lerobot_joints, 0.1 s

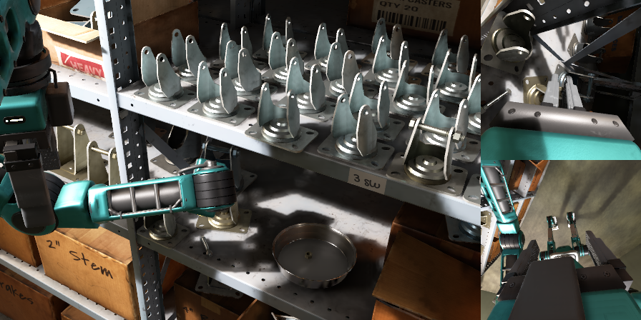R joints 120 22 -85 102 -59 99 -96, 345 -33 347, 0 0 -100, 0 -100 0, 94. L joints 47 -5 -17 56 -48 -112 -22, 558 282 87, -2 82 -57, 35 54 77, 14. Torso joints 136. Camera 450 -533 684, 19 82 -55, 97 -23 1
{"right_j1.pos": 119.9, "right_j2.pos": 21.7, "right_j3.pos": -85.0, "right_j4.pos": 102.4, "right_j5.pos": -59.1, "right_j6.pos": 98.8, "right_j7.pos": -95.6, "right_grip.pos": 100, "left_j1.pos": 46.7, "left_j2.pos": -4.9, "left_j3.pos": -17.0, "left_j4.pos": 56.4, "left_j5.pos": -48.2, "left_j6.pos": -112.4, "left_j7.pos": -21.6, "left_grip.pos": 15, "t1.pos": 135.6}

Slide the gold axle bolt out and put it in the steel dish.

{"right_j1.pos": 119.9, "right_j2.pos": 21.7, "right_j3.pos": -85.0, "right_j4.pos": 102.4, "right_j5.pos": -59.1, "right_j6.pos": 98.8, "right_j7.pos": -95.6, "right_grip.pos": 100, "left_j1.pos": 46.7, "left_j2.pos": -4.9, "left_j3.pos": -17.0, "left_j4.pos": 56.4, "left_j5.pos": -48.2, "left_j6.pos": -112.4, "left_j7.pos": -21.6, "left_grip.pos": 0, "t1.pos": 135.6}
